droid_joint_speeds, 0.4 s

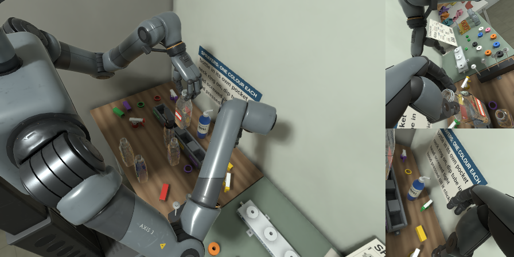R joints 20 42 -8 119 57 -86 -4, 552 -217 350, -1 0 -100, 76 65 0, 77, tips 17 0 123, 28 94 125, 6 94 125, -17 94 121. L joints 40 25 -27 124 64 -96 -5, 468 -16 411, 1 -1 -100, -23 97 -1, 18, tips 17 -30 123, 25 -64 125, 6 -66 125, -14 -60 121. Torso joints 785. Base. Camera 125 -472 907, 43 48 -77, 81 -57 9

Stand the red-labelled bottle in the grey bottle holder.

[0.00, 0.00, 0.00, 0.00, 0.00, 0.00, 0.00, 0.19, 0.000, 0.000, 0.000, 0.000, 0.000, 0.000, 0.000, 0.000, 0.000, 0.000, 0.000, 0.000, -0.22, 0.26, 0.45, -0.17, 0.33, -0.07, -0.55, 0.97, 0.000, 0.000, 0.000, 0.000, 0.000, 0.000, 0.000, 0.000, 0.000, 0.000, 0.000, 0.000, -0.001, 0.000, 0.000, 0.000]
